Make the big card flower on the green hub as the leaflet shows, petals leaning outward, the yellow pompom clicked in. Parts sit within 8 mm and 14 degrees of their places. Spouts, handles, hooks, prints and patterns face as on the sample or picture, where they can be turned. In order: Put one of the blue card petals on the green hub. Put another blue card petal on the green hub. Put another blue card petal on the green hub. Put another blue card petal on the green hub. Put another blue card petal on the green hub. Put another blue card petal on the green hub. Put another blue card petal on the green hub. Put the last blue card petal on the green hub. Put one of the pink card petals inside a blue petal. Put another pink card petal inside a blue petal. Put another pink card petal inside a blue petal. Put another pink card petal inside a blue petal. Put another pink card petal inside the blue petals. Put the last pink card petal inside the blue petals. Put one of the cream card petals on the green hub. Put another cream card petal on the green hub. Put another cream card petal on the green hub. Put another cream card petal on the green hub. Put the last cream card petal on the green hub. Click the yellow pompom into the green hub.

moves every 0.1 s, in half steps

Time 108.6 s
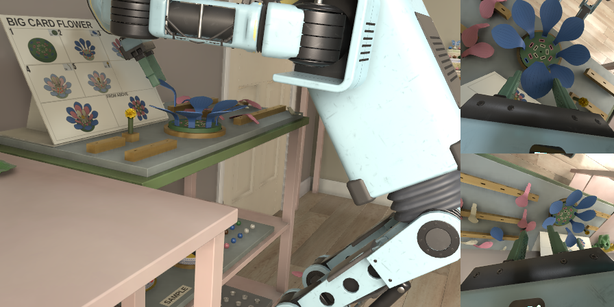C514 R510507606477596487502487401040e577475666 L456538565551586496491500400062e454494494

R502502516502532480500 L496540498498506502500e499518506
R500498516504532482500 L498526502
R503498514504530484500 L500520500
R503500514503530486500 L500512498
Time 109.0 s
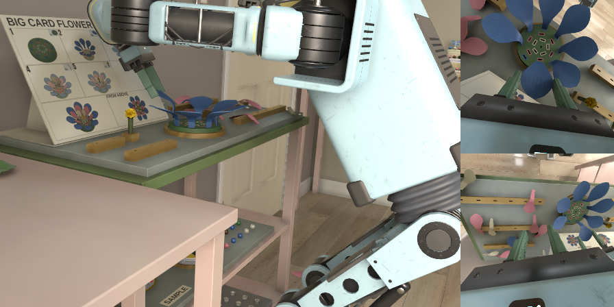C514 R511507610487599493477490403040e573473664 L456544565550586495490500401062e454497495

R500500516505528486500 L500504500
R501500514505524486500
R501500512505522488500
R503500510505520490500 L500500500
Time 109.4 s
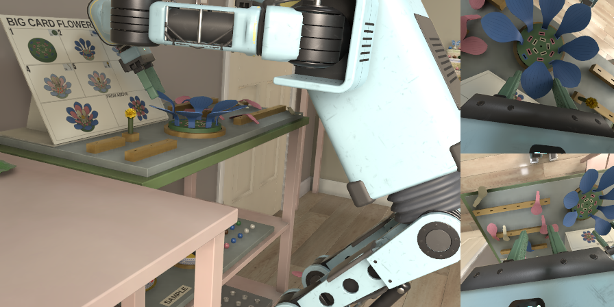C514 R511507613496600498459497409040e571471663 L456544565550586495490500401062e454498495

R501500508505518492500
R501500506505514494500e499486494
R502500504502510496500
R500498502502506498500
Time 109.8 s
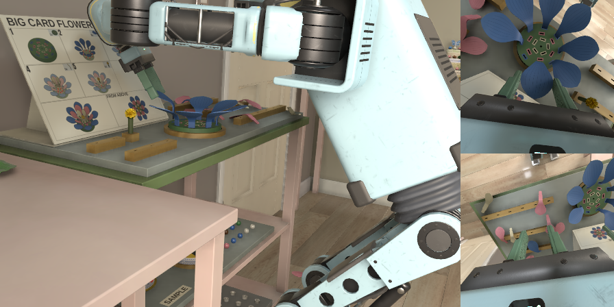C514 R512506614499600501450500413040e570469661 L456544565550586495490500401062e454498495

R500500502
hold
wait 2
L500504500
L500506500
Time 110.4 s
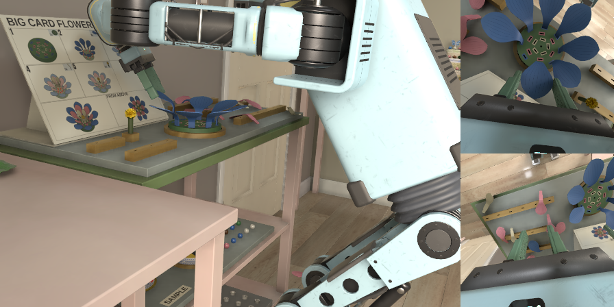C514 R512506614499600502450501414040e570468661 L456544565550586495490500401062e454498495

L500508500
L500506500
L500508500
L500508500
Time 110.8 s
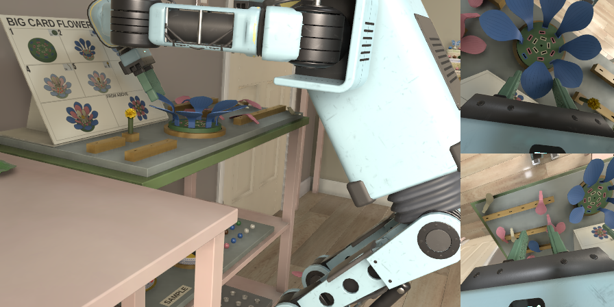C514 R512506614499600502450501414040e570468661 L456546565550586495490500401062e453499495

L500510500
L500510500498500498500
L500512500
L500512500500500498500
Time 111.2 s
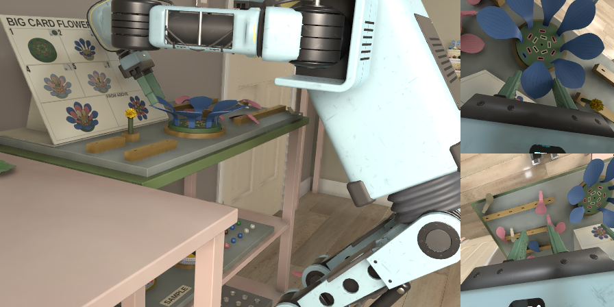C514 R512506614499600502450501414040e570468661 L456548565551586494490499401062e454500495

L500514500
L500514500
L500510500
L500506500
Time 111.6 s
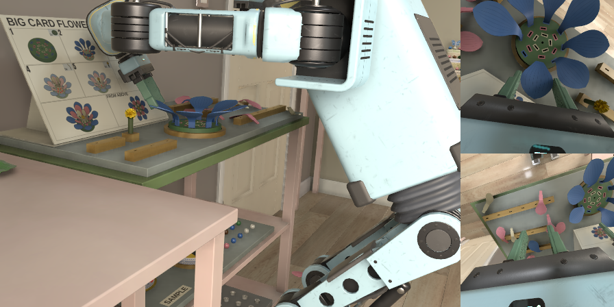C514 R512506614499600502450501414040e570468661 L456550565552585495490500401063e454501495

hold
hold
hold
L502498500
hold
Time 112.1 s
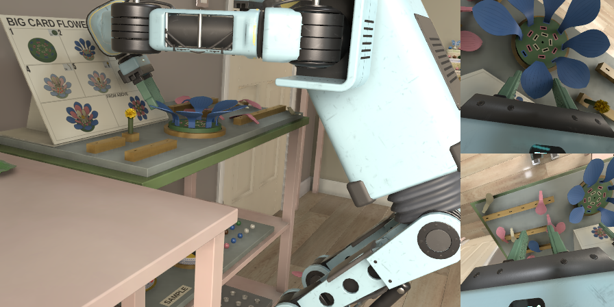C514 R512506614499600502450501414040e570468661 L456551565552586495490500401062e454501495

hold
hold
R498502502500506500497 L500500500500500500510
R493506505500514500497 L498498500500500500505
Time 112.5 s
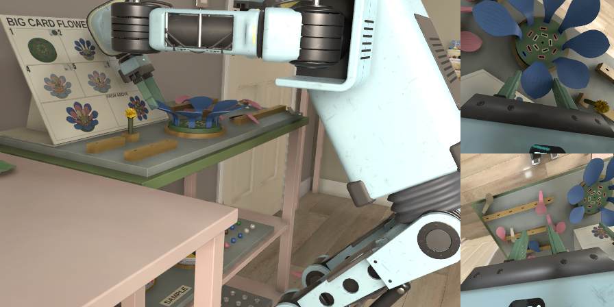C514 R511507614499600502448501415037e570469661 L456551565551586494490500401070e454501495

R489510507500522500497 L496488500
R485512511500526500500 L496476500
R480514514500530500497 L492466499502504502500
R478516516500534500500 L488460497506508505500
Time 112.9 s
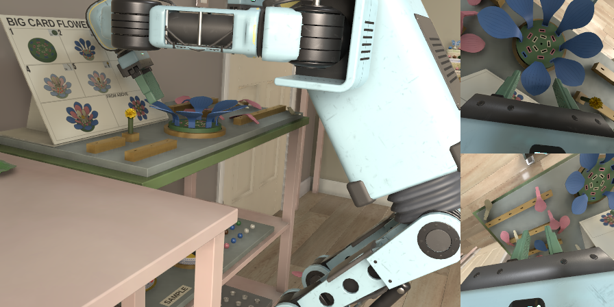C514 R508509617500600502433501426031e569469661 L455546565551586494489500401067e454499496

R474518519500536500497 L487458489509514509500
R472520519500538500500e492500497 L486458476513522511500
R472520521500538500496e492500497 L484460464515526514500
R472520521500536500500e490502497 L482468456514528516500
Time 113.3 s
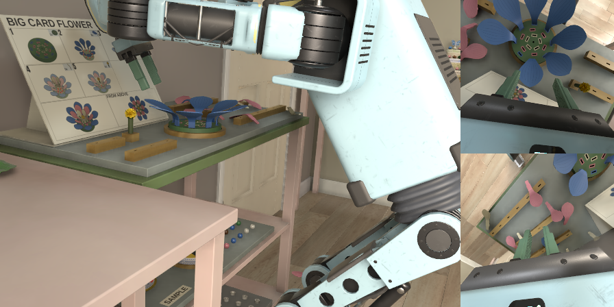C514 R502513621500600501414501448024e567470661 L452537560543590495474508404067e453494490

R472522521500536500500 L483474450513528515500
R472522521500538500500 L485478448513530515500
R472522521500538500500 L485482446513530515500e500482440
R472520519502536500500 L488486444511530515500
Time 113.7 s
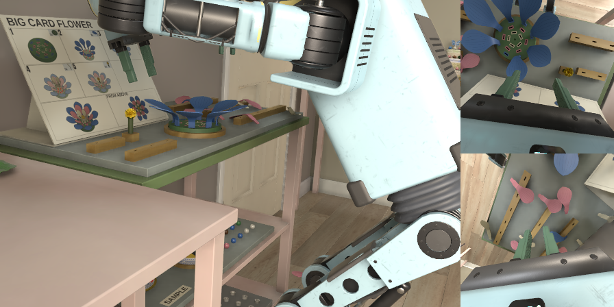C514 R496518626501600501403501474024e564471660 L448532549531595497452513413067e452490477

R472520519502536500500 L488488442509530515500
R472522521500538500500 L486490442509532515500
R471522523500538500500 L486488442509532515500
R472522521500536500500 L488488440507530515500
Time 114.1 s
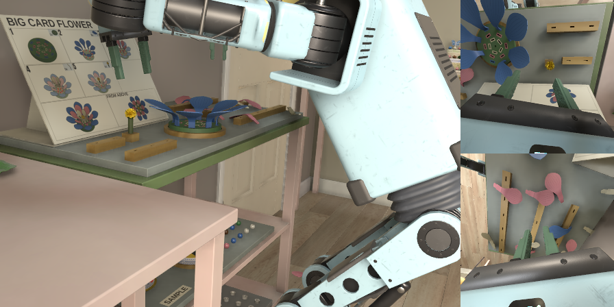C514 R490523631501600501400501503024e560473660 L445529537519598498431512428067e453489464

R472520519502536500500 L488490442505528515500
R472520519502538500500e483502490 L490492445505528515500
R472522521500536500500e483502490 L491494449503526512500e515496451
R474522521500536500500 L491492455501522510500
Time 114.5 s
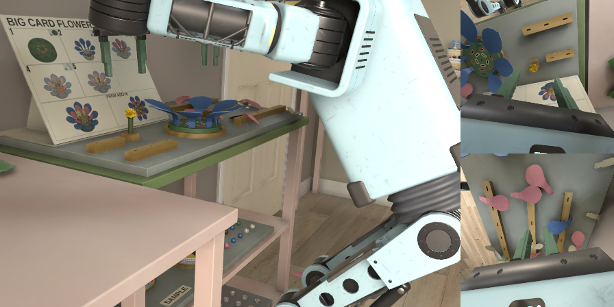C514 R484527634502600501404501527024e556474658 L443528526509600499418507443067e456490452

R472522521502538500500 L492490463501520510500
R472524519502536500500 L493494469501516508500
R472522521500536500500 L492494477501514506500
R472522521500538500500 L496494483501510506500
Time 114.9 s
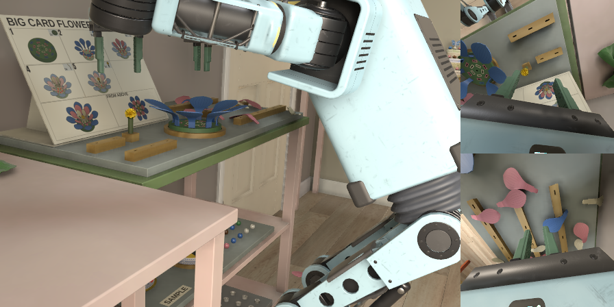C514 R478532639502600501415501553024e552477656 L441526518503600499411502455067e459489445

R472526521502538500500e479506488 L497496492500506504500
R472526521502536500500
R472524521500536500500
R472526521500536500500
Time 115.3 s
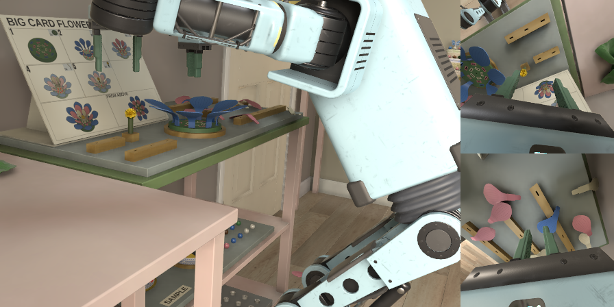C514 R471538644503600501436501577024e546479653 L440525516500600499409500459067e459489444

R472526521502536500500
R472528521502538500500
R472528519502538500500
R474530519502536500500
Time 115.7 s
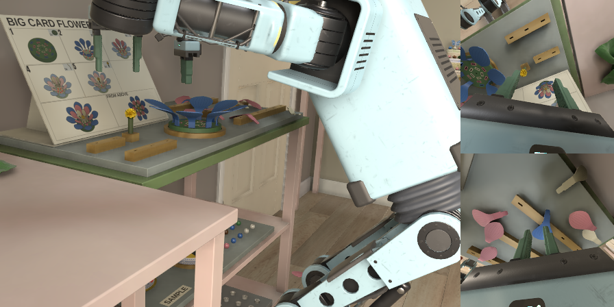C514 R465544649503600501461500592024e540484650 L440525516500600499409500459067e459489444

R476528518502532500500e478516482
R480526516500528500500e478512482
R483520512500526500500
R487520511502524500500
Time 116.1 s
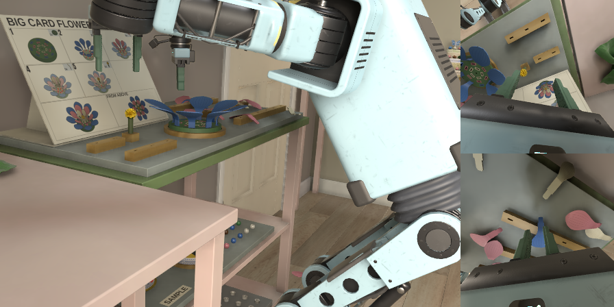C514 R461549653503600501482500598024e535487646 L440525516500600499409500459067e459489444

R489518507502520500500
R491512507500516500500
R494510503500512500500
R496508504502510500500
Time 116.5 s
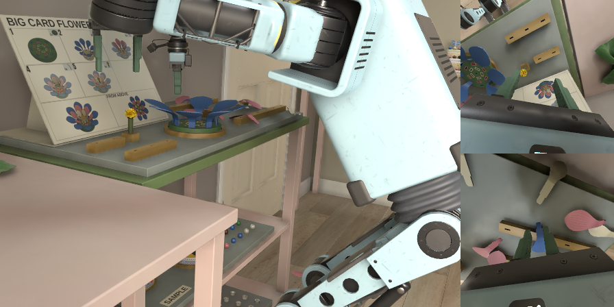C514 R459552654503600501495499600024e533490644 L440525516500600499409500459067e459489444

hold
hold
R500500500
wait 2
R502514500
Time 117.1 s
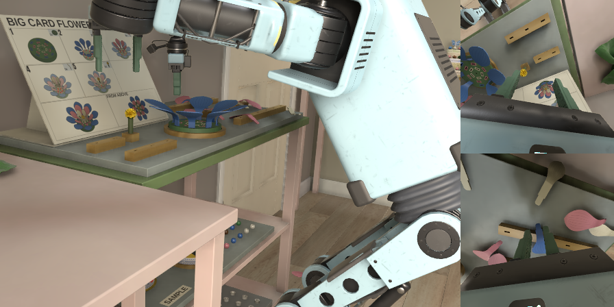C514 R458553654503600502498498600024e532490643 L440525516500600499409500459067e459489444

R502528500
R502534500
R502532500
R502526500
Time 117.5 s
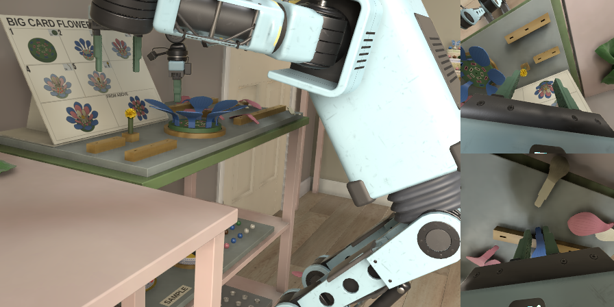C514 R459559654503600502498498600024e533494644 L440525516500600499409500459067e459489444

R500522500
R500516500
R500510500
R500506502
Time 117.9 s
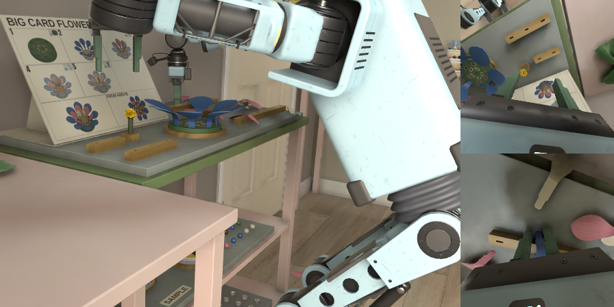C514 R459563654503600502498498600024e532496644 L440525516500600499409500459067e459489444

hold
R500500500
R500498498500502500497
hold
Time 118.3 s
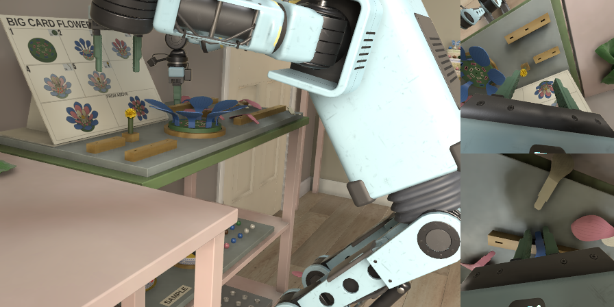C514 R459563654503600502498498600023e532496644 L440525516500600499409500459067e459489444

R500500500500500500497
hold
R500500500500500500497
R500500500
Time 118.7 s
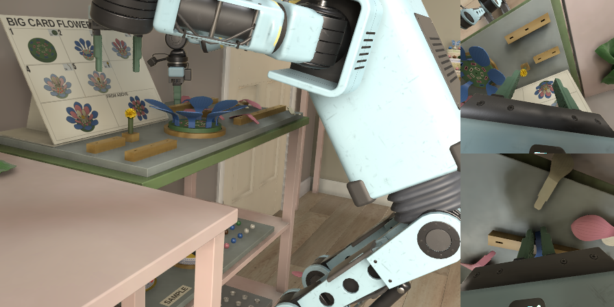C514 R459563654503600502498498600015e532496644 L440525516500600499409500459067e459489444

R500500500500500500497
hold
R500500500500500500497
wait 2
R500494500
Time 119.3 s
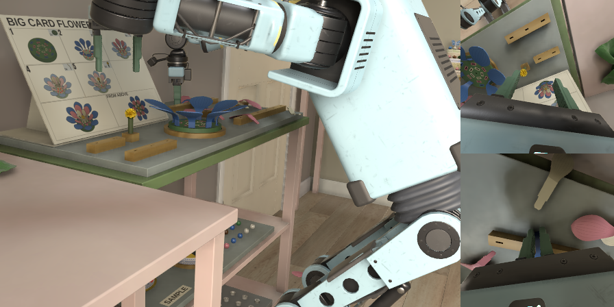C514 R459563654503600502498498600011e532496644 L440525516500600499409500459067e459489444

R500486500
R500478500
R500472500
R500470500e502476498
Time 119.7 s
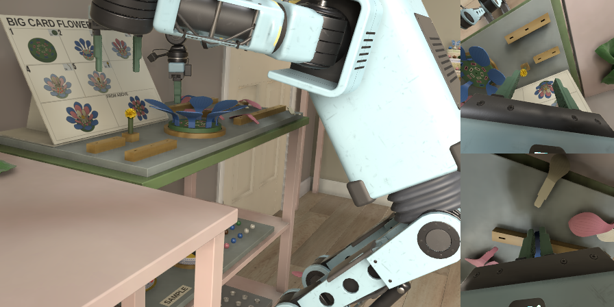C514 R459560654503600502498498600011e533494644 L440525516500600499409500459067e459489444

R500472500
R500474500
R500480500
R500488500
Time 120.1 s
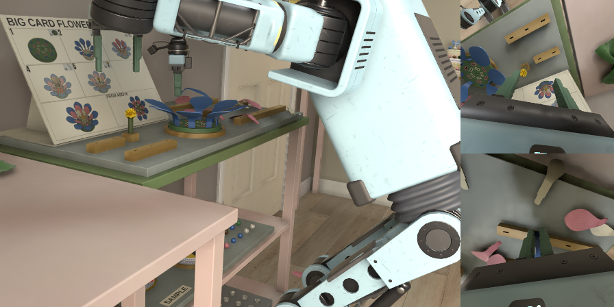C514 R459553654503600502498498600011e533490644 L440525516500600499409500459067e459489444

hold
hold
hold
hold
R505494494498506500500 L511494513504502496510
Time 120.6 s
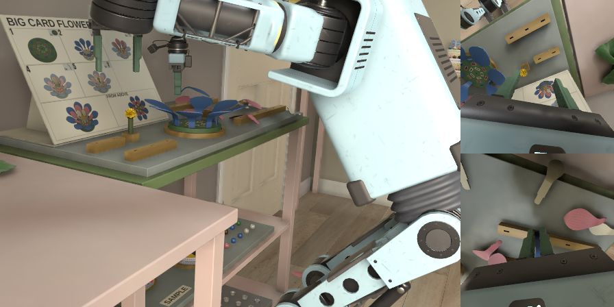C514 R459553654503600501499499600011e533490644 L441525517501600499409500459067e459489444

R509486491496514498500 L523488529511506491500
R514478485496520496500 L534478544515510489500
R516476478497524494500 L543470555519512488500
R521472470497528494500 L553462568522514486500
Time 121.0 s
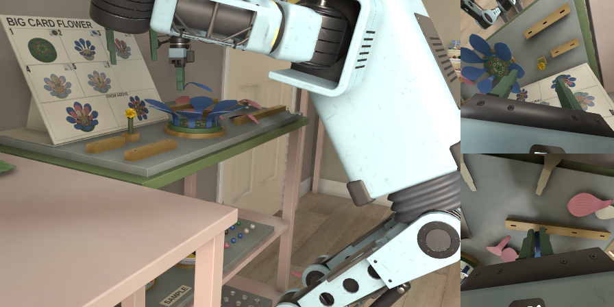C514 R462548650506600498515501599011e535487645 L449520527510599511406513467077e458489448

R526468466497532492500 L561456577524514486500e491486533
R528470465497534492500 L564452581527514487500
R528472461497536490500 L566452583528516485500
R528474461497536490500e510474503 L566456583530516485500
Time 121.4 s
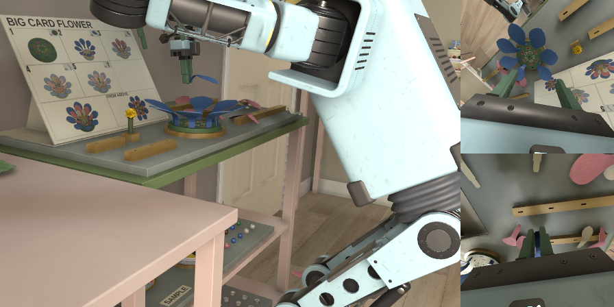C514 R468541642512599494541501591011e538483647 L463510545522593528406528482077e455487456

R528474463497534490500e516472504 L566458585529516487500
R530476463497534490500 L566462583529514487500
R530478463499536488500 L564470583529512489500e491508545
R528478463499536488500 L558482578529512491500e494508544
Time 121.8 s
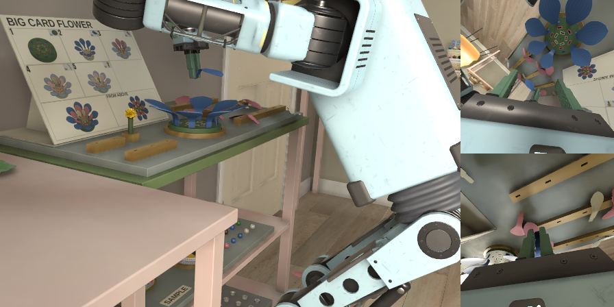C514 R474536634517598489563498577011e541477648 L478502563534583545408538499077e453487466

R526478462499534488500 L553492572527512491500e492518537
R528478463499534488500 L546510561523508492500e493524529
R528480463499534488500 L537522550519506494500
R528482463501534486500e508480499 L526530537510504497500
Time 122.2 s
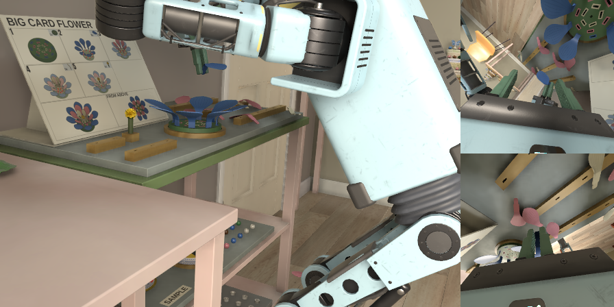C514 R480532625522596483581491558011e543474649 L487505576542573554410543511077e452492474

R526478462501534486500e508474497 L519530528
R526480460501534486500 L514528520
R528484463502534484500 L511522513
R528480463502532484500 L505510507
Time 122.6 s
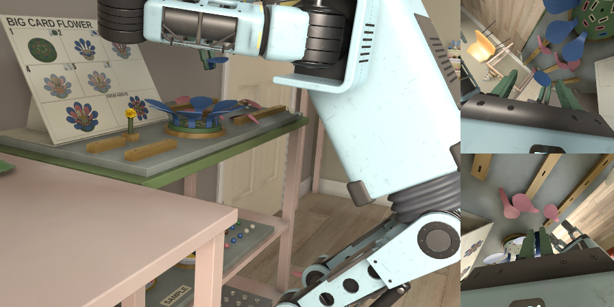C514 R486528617528594479592481536011e545469648 L490510579542573555410543512077e452494477

R530480461504532484500 L502504502
R528482463504532484500
R528482465504532484500e508498505
R526482466503528486500e506500505
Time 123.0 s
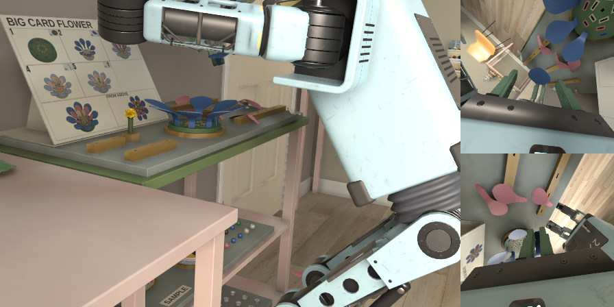C514 R493524609532591474595470512011e547467648 L490510580542573555410542512077e452494478

R523484470503526486500e506502505
R519486474503522488500e500506504
R514490479503520490500e502504504
R512492483503516490500
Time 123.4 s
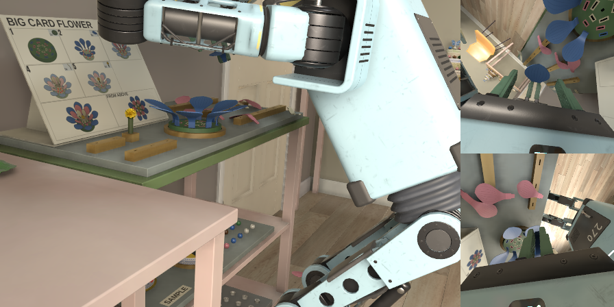C514 R496521603535589471592462496011e548467649 L490510580541573555410542512077e452494478

R509492487503514492500
R507494491501510494500
R505496494501508494500
R502498496
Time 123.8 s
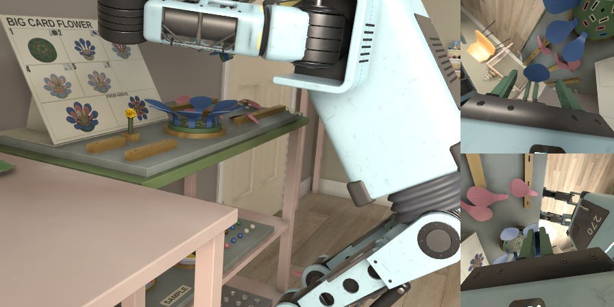C514 R498520602537588469590458489011e548466649 L490510580541573555410542512077e452494478

hold
hold
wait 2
L505508507
L511518515
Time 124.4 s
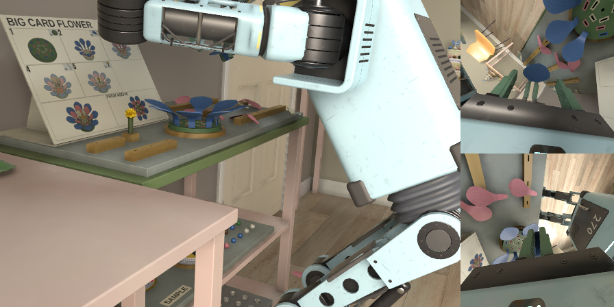C514 R498520601537588469590458489011e548466649 L491511580541573555410542512077e452494478

L512520517
L511518515
L509516511
L507514509
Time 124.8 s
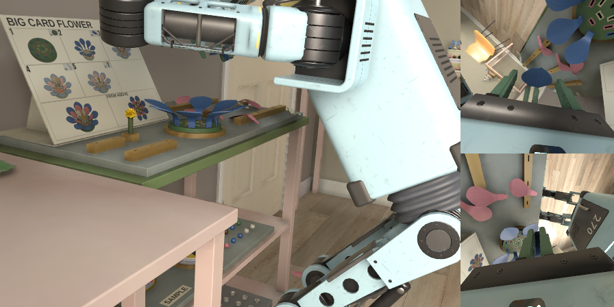C514 R498520601537588469590458489011e548466649 L493515583542573555410543512077e452496481

L505510509
L505508507
hold
hold
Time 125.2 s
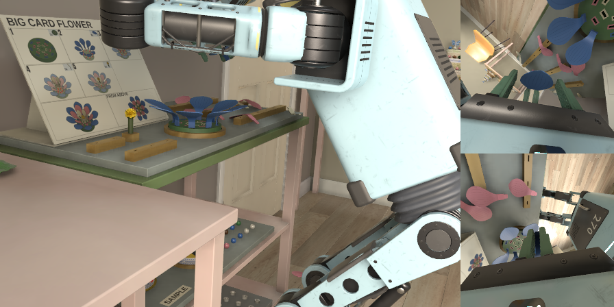C514 R498520601537588469590458489011e548466649 L494517585542573555410543512077e452497482

L500500500500500500497
hold
L500500500500500500497
hold
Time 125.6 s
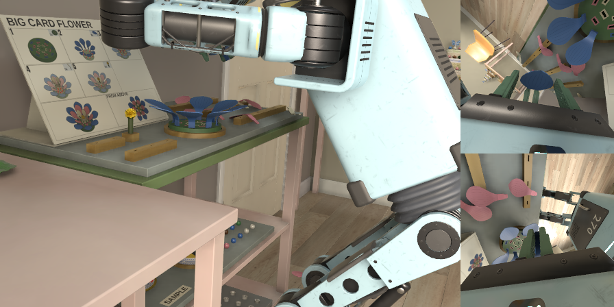C514 R498520601537588469590458489011e548466649 L494517585542573555410543512072e452497482

L500500500500500500497
hold
L500500500500500500497
hold
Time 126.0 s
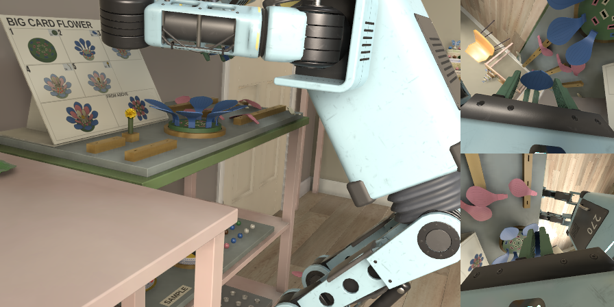C514 R498520601537588469590458489011e548466649 L494517585542573555410543512066e452497482

L500500500500500500497
hold
L500500500500500500497
hold
R500500500500500500513 L500500500500500500497
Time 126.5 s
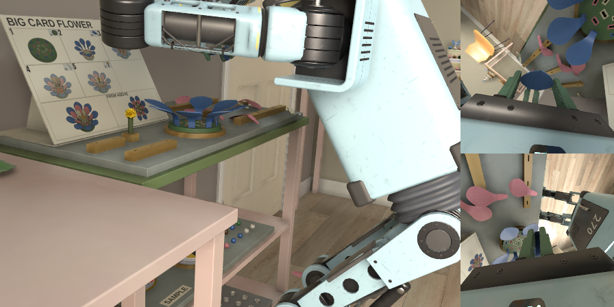C514 R498520601537588469590458489011e548466649 L494517585542573555410543512063e452497482

L500500500500500500497
L500500500500500500497
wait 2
R498494502
R495488506
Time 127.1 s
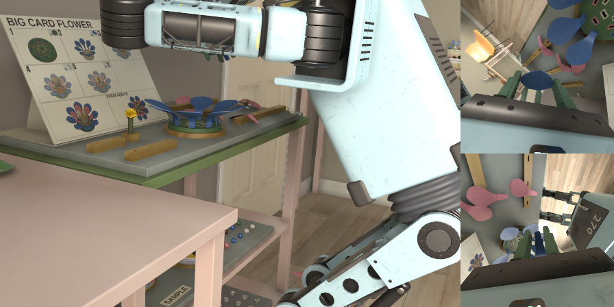C514 R498520601537588469590458489024e548466648 L494517585542573555410543512062e452497482

R491480507
R489476507
R489476509
R491478509
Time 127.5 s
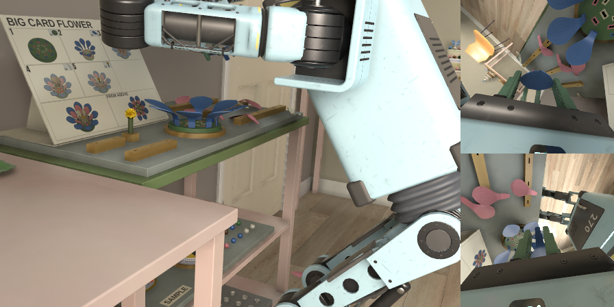C514 R496515603537588469590458489024e547465647 L494517585542573555410543512062e452497482

R493482507
R493486505
hold
R500498500
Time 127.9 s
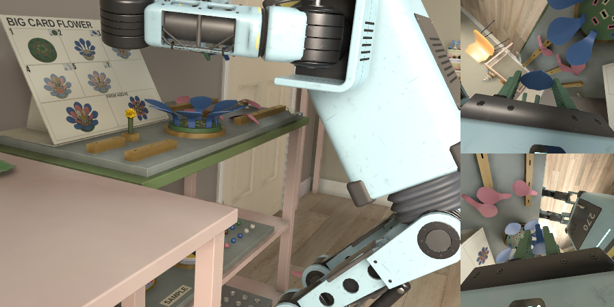C514 R494512604537588469590458489024e546464646 L494517585542573555410543512062e452497482

hold
hold
hold
R496490504 L498502500496494496500
R491480507 L496502500491488493500
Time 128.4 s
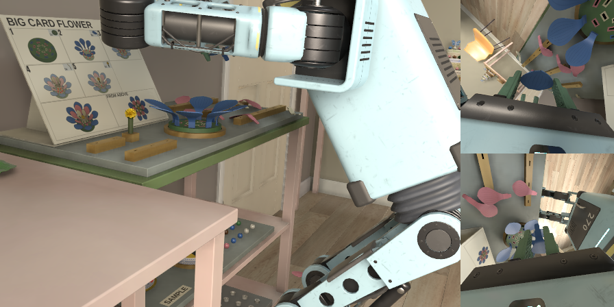C514 R494510605537588469590458489024e546464646 L494517585541573555411545508062e452497482

R487474509500498504500 L494504499487484491500
R487472511499494506500 L492506499485482488500
R491478513501486510500e503486492 L490506499483478486500
R495488514500478516500 L490506501481476486500
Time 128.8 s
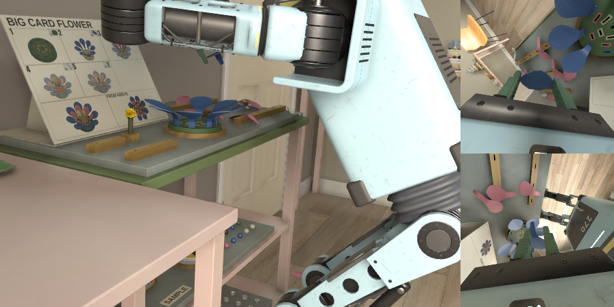C514 R491505607534590472593463496024e546462645 L492518584540576552415552489062e452495483

R501494514500474518500 L490506501479474486500
R502496516500472520500 L488506501479472486500
R502498518500470520500 L486506499479472486500
R504500517502470520516 L488508499479472486500
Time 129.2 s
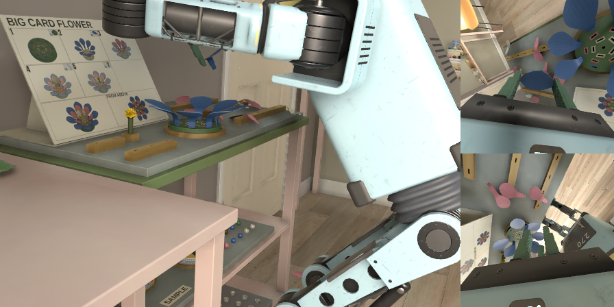C514 R492504611526594479596478517024e549462647 L489520584538580547426557463062e452492484

R504504517502470518500 L488508499481472486500
R506502517502468516500 L488506501481472486500
R506504517504468517500e521498512 L488506501479472486500
R506504517504470517500e523496512 L488506501479472488500
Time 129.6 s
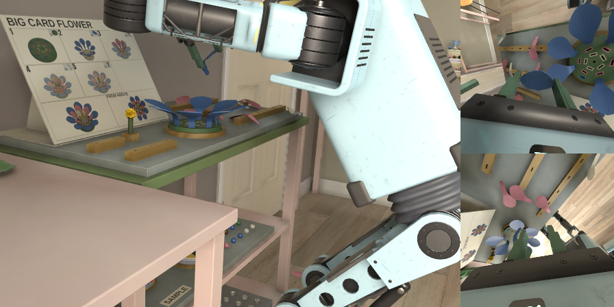C514 R493505615517598487591489539040e554462650 L487521584536583543443556440062e453490486

R506504519504470517500 L488506499481470488500
R506502519504468517500 L488506499481470488500e504478502
R508504517507470515500 L488506499481470490500e503482506
R508504517507472513500 L488506501481470490500e503486506
